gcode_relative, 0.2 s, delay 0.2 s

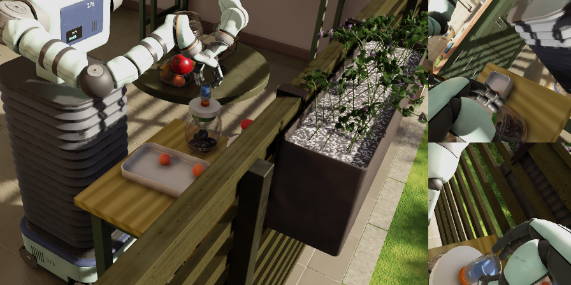R 498 98 243, 0 0 -100, 85 52 0, 34, tips 13 15 105, 18 61 105, 3 62 105. L 433 217 205, 0 0 -100, 23 97 0, 50, tips 12 -8 105, 18 -70 105, 4 -71 106. Base. Camera 1127 -1040 939, -37 73 -58, 86 50 8

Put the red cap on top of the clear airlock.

T1 G91 G1 X0.7 Y0.1 Z0.5 A0.0 B0.0 C0.0 S40.1
T2 G91 G1 X0.0 Y0.0 Z0.0 A0.0 B0.0 C0.0 S49.8
